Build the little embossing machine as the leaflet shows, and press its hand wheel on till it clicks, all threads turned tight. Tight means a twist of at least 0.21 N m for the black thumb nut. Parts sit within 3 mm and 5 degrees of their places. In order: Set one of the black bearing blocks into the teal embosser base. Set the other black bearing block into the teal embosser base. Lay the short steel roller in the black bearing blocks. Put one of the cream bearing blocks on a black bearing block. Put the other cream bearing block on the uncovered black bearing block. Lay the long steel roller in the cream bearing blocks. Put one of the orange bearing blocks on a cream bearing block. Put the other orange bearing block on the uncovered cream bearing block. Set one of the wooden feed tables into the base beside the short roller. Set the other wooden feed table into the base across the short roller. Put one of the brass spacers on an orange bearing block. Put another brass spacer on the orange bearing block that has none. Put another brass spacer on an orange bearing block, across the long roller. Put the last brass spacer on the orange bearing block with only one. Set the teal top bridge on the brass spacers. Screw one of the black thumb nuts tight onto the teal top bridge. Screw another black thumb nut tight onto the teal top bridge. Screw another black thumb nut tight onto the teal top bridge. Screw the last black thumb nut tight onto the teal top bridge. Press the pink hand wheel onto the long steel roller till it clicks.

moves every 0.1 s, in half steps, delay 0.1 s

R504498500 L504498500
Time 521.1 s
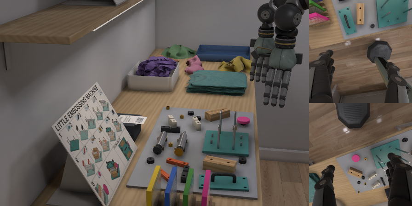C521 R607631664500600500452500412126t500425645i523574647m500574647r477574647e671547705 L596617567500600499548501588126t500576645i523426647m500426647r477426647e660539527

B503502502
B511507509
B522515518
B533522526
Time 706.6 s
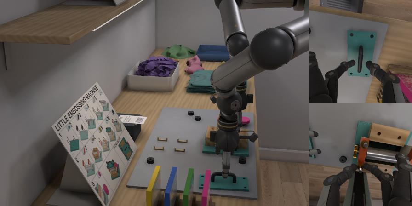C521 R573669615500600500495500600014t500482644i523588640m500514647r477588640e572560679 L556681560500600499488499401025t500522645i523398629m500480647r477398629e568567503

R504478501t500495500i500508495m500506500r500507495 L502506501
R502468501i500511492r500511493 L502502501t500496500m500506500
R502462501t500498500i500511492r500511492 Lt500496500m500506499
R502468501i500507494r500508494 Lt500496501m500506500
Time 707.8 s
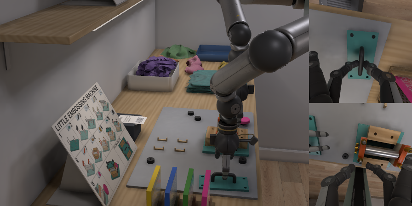C521 R573660615500600500495500600026t500477645i523602629m500521647r477602629e572554680 L556683560500600499488499401006t500514645i523402633m500490646r477402633e568568503

R501492512 L502484501i500506505r500506505
R496486526 L502472501i500507505r500507505
R487484550500502500500 L502468501500504500500
R481486576500504500500 L503464503500512500500
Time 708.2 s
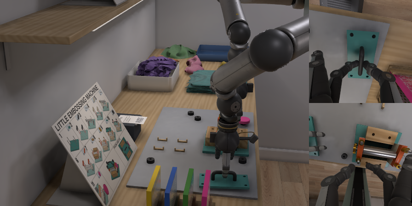C521 R572659617500600500495500600026t500477645i523602629m500521647r477602629e572553683 L556680560500600500488500401006t500514645i523408638m500490646r477408638e569567502

R477488594500512500500 L506444507500528500500
R475492596500520500500 L506422517500542500500i500502501m500527485r500502501
R474494599500522500500 L512410532500552500500e488454511
R474496599500520500500e531488579 L519416547498556500500i500502501r500502501
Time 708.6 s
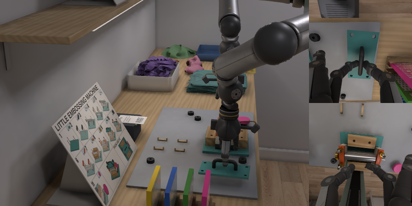C521 R568657633500600500502500600026t500477645i523602629m500521647r477602629e576550701 L556671561500600500473500404006t500514645i523411640m500490646r477411640e570561500

R474498599500518502500 L520436551498554500500i500503502r500503502
R472500599500516502500 L519456553498552500500
R474504599500516500500 L523468564500558498500
R472506597500518500500 L529474577500566498500
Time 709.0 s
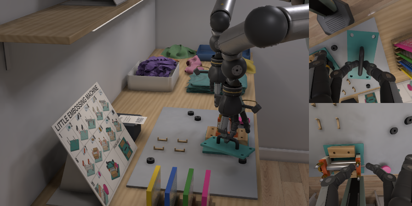C521 R561656658500600500518500598026t500477645i523602629m500521647r477602629e584548718 L560655573499600500433500426006t500514644i523414642m500490646r477414642e564553507

R474514597500522500500 L534482591500566500500i500500499r500499499
R475522594500524500500 L538490598500566500500e448492609
R479532585500520502500 L538494600500568500500i500500499r500500499e454490620
R483540574500514502500 L534496593500568500500i500504502r500502501
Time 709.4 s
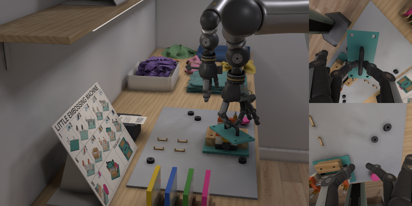C521 R554660679501600500533500594026t500477645i523602629m500521647r477602629e592550730 L566651591500600500406500467006t500514644i523416642m500490646r477415642e553551527

R483550559500510500500 L530498573500564500500i500506503r500504502
R487560548502510500500 L524498556502554500500i500506503r500505502
R491560531500510502500 L518496551502532500500
R496556517500510502500 L520498549502512500500e496488563
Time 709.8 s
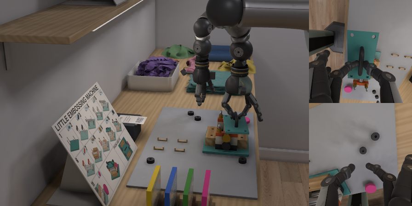C521 R550671693501600500542500591026t500477645i523602629m500521647r477602629e595556734 L572651609500600500401500514006t500514644i523421644m500490646r477418644e547551548

R498544511500508502500e491526490 L518498541t500482491r500502501e502478559
R501530504500506502500 L513496530e501480539
R502518500 L508496519e501488522
R501512498 L506498507e504498516
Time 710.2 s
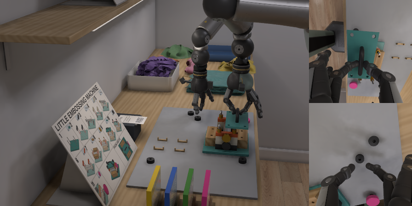C521 R549681696500600500547500588026t500477645i523602629m500521647r477602629e594562733 L575651618500600500402500520006t500514644i523422645m500490646r477422645e547547560

L502498501e501502504
R501498498 L502496500
hold
hold
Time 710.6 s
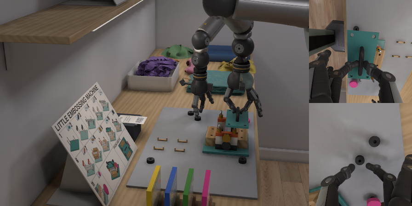C521 R549683696500600500548500588026t500477645i523602629m500521647r477602629e594563732 L575651620500600500402500520006t500514644i523422645m500490646r477422645e547547562

hold
hold
R501498498
R501496496 L501498496
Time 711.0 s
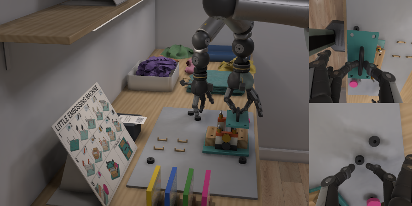C521 R549683696500600500548500588026t500477645i523602629m500521647r477602629e594563732 L575651620500600501402500519006t500514644i523422645m500490646r477422645e547547562

hold
R501498496 L503498495
hold
hold
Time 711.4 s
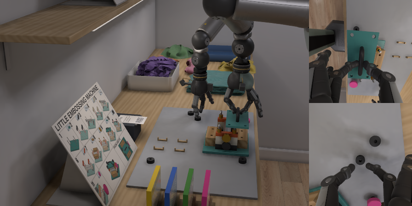C521 R549683696500600500548500588026t500477645i523602629m500521647r477602629e594563732 L575651619500600501402500519006t500514644i523422645m500490646r477422645e547547561

Rm500501500
Rt500492503i500496503m500508502
Rt500475506i500487510m500525505
Rt500462504i500479514m500539503
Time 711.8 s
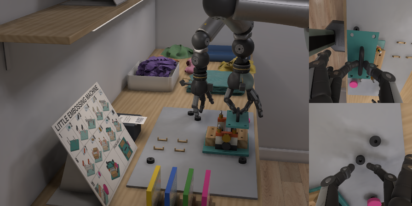C521 R549683696500600500548500588028t500476645i523601630m500522647r477602629e594563732 L575651619500600501402500519006t500514644i523422645m500490646r477422645e547547561

Rt500457498i500477513m500540498
Rt500468496i500482509m500531495
Rm500518496
Rt500489497
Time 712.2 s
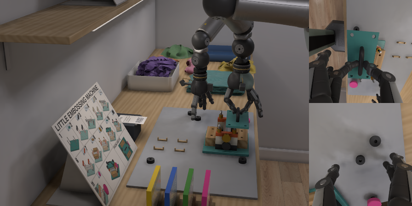C521 R549683696500600500548500588118t500433648i523576646m500568648r477602629e594563732 L575651619500600501402500519006t500514644i523422645m500490646r477422645e547547561

hold
Rt500498498i500498500m500499499 L502498500
Rt500503499i500495500m500495500 L498498509
Rt500507499i500492500m500492500 L492498518
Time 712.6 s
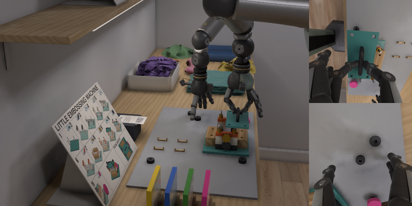C521 R549683696500600500548500588126t500427646i523573647m500572647r477602629e594563732 L575652619500600501402500519006t500514644i523422645m500490646r477422645e547547561

Rt500509500i500490500m500490500 L487500530
Rt500510500i500489500m500489500 L484502537502500500500
Rt500509500i500489500m500489500 L483502539
Ri500489500m500490500 L482502537502500500500
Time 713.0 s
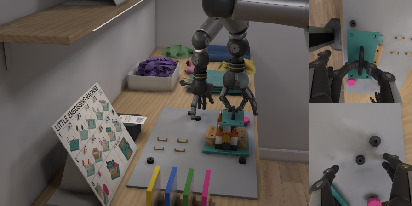C521 R549683696500600500548500588105t500437645i523560647m500560647r477602629e594563732 L572652626501600501402501519006t500514644i523422645m500490646r477422645e547548566

Rt500506500i500489500m500489500 L488504527501502498500
Rt500506500i500489500m500489500 L492504518
Rt500507500i500489500m500489500 L498502509
Rt500508500i500489500m500489500
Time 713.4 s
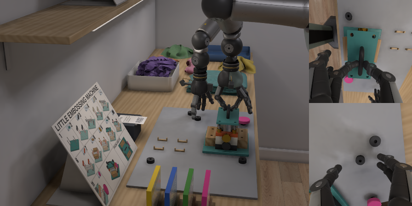C521 R549683696500600500548500588086t500444646i523547647m500547647r477602629e594563732 L569654632502600502402502520006t500514644i523422645m500490646r477422645e547549570

Rt500509500i500489500m500489500
Rt500509500i500488500m500489500
Rt500510499i500489499m500489499
Rt500510499i500495499m500495499
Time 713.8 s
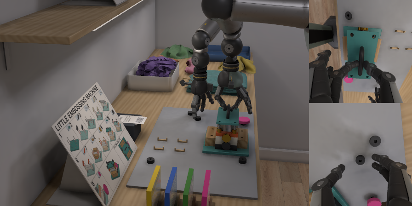C521 R549683696500600500548500588064t500453646i523534647m500535647r477602629e594563732 L569654633502600502402502520006t500514644i523422645m500490646r477422645e547550570

Rt500509500i500496500m500495500
Rt500510500 L501500498
Rt500511500 L501502498
Rt500504499i500497499m500497499 L501506498
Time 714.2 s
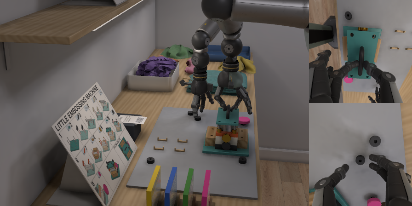C521 R549683696500600500548500588048t500463645i523529647m500529647r477602629e594563732 L569654632502600502402502520006t500514644i523422645m500490646r477422645e547550570

Rt500501500i500499500m500499500 L501506498
Rt500502500 L501506498
Rt500505500i500498500m500498500 L502508500
Rt500511497i500493498m500492498r500497502 L502508500
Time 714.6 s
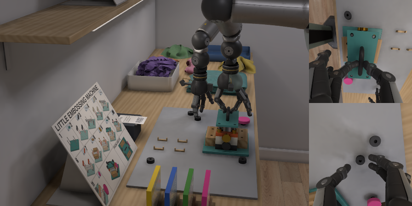C521 R549683696500600500548500588043t500467645i523528647m500528647r477602629e594563732 L569656632502600502402502520006t500514644i523422645m500490646r477422645e547551570

Rt500502500i500501500m500501500r500500499 L503508497
Rr500501499 L503506497
Rt500497501i500504501 L501504498
L501502498
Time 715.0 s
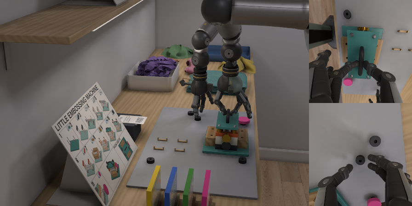C521 R549683696500600500548500588038t500471645i523527646m500527646r477602629e594563732 L569658633502600502402502520006t500514644i523422645m500490646r477422645e547553571

hold
hold
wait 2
R500504500 Lt500485493m500523488
R498510500 L501498498t500493497m500510496
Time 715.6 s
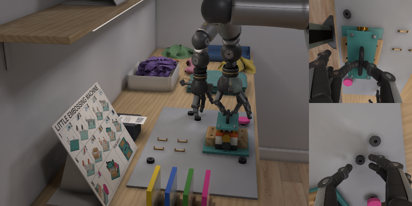C521 R549683696500600500548500588040t500471645i523528646m500528647r477603629e594563732 L569659632502600502402502520006t500514644i523422645m500490646r477422645e547553571

R498518500500502500500 Lt500501500m500500501
R500522500 Lm500499500
R501518498 Lt500501500
R500512498e499520496 Lt500501500m500500499
